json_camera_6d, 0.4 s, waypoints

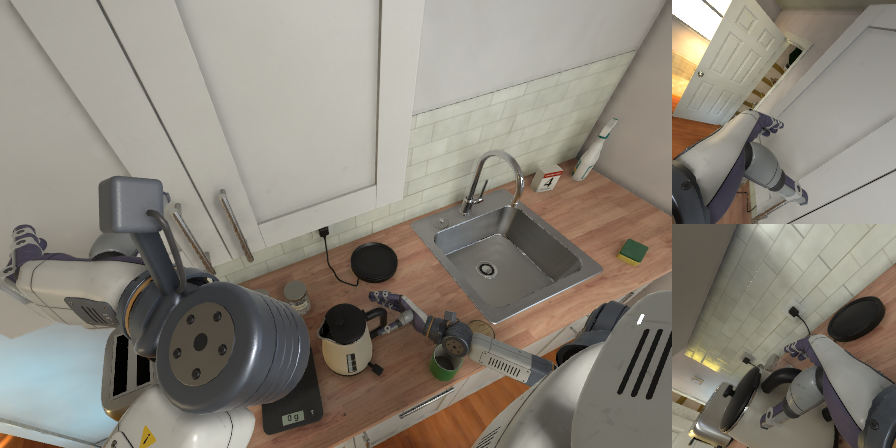R 118 254 910, -99 16 0, -12 -71 69, 96, tips 15 -12 123, 21 106 124, 4 106 125, -13 107 122, -28 104 102. L -234 -4 311, -40 -53 75, 91 -33 25, 96, tips 15 12 123, 21 -106 124, 4 -106 125, -13 -107 122, -28 -104 102. Base. Camera 1022, -7 -68 -73
{"right": {"position": [0.118, 0.254, 0.910], "rotation": [-0.116, -0.685, -0.719, -0.116, -0.710, 0.695], "gripper": 0.096, "thumb": [0.015, -0.012, 0.123], "index": [0.021, 0.106, 0.124], "middle": [0.004, 0.106, 0.125], "ring": [-0.013, 0.107, 0.122], "little": [-0.028, 0.104, 0.102]}, "left": {"position": [-0.234, -0.004, 0.311], "rotation": [-0.112, -0.781, -0.615, 0.912, -0.327, 0.249], "gripper": 0.096, "thumb": [0.015, 0.012, 0.123], "index": [0.021, -0.106, 0.124], "middle": [0.004, -0.106, 0.125], "ring": [-0.013, -0.107, 0.122], "little": [-0.028, -0.104, 0.102]}, "base": [0.000, 0.000, 0.000]}

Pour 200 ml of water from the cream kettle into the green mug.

{"right": {"position": [0.096, 0.277, 0.921], "rotation": [-0.116, -0.685, -0.720, -0.116, -0.710, 0.694], "gripper": 0.096, "thumb": [0.015, -0.013, 0.123], "index": [0.021, 0.106, 0.124], "middle": [0.004, 0.106, 0.125], "ring": [-0.013, 0.107, 0.122], "little": [-0.028, 0.104, 0.102]}, "left": {"position": [-0.234, -0.004, 0.311], "rotation": [-0.112, -0.781, -0.615, 0.912, -0.327, 0.249], "gripper": 0.096, "thumb": [0.015, 0.012, 0.123], "index": [0.021, -0.106, 0.124], "middle": [0.004, -0.106, 0.125], "ring": [-0.013, -0.107, 0.122], "little": [-0.028, -0.104, 0.102]}, "base": [0.000, 0.000, 0.000]}
